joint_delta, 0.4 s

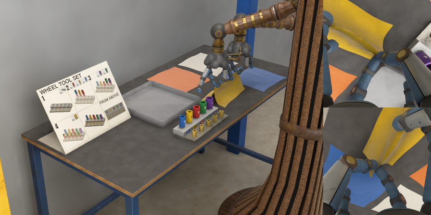R joints 86 41 -126 124 32 -96 63, 407 -209 109, 0 0 -100, 98 -19 0, 0, tips 0 -11 174, 115 0 177, 0 7 173, -115 0 177. L joints -96 70 126 115 -55 -69 -43, 410 -4 109, 0 0 -100, -98 19 0, 0, tips 0 12 177, 116 0 177, 0 -5 177, -116 0 177. Torso joints 601. Base. Camera -778 1902 1166, 56 -69 -47, -78 -63 0

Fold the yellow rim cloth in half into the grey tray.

R495503525535517462508500t500516489i500500500m500476481r500500500 L497524483531478485492500t500477484i501500499m500533473r500500501 T499 B500500500
